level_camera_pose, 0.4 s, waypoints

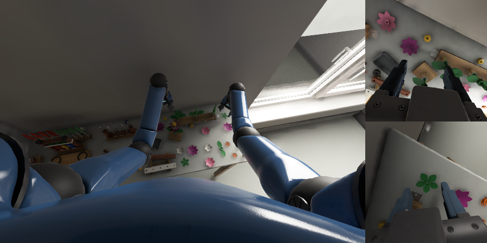R 287 820 513, 0 100 0, 75 0 -66, 57. L -105 702 458, 0 100 0, 91 0 41, 71. Base. Head 3 62. Camera 869, 0 88 47, 100 0 0
R572705378500600500575500434057 L474675364500600500591500541071 B500500500 E500500

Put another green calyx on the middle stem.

R572714378500600500575500434057 L474675365
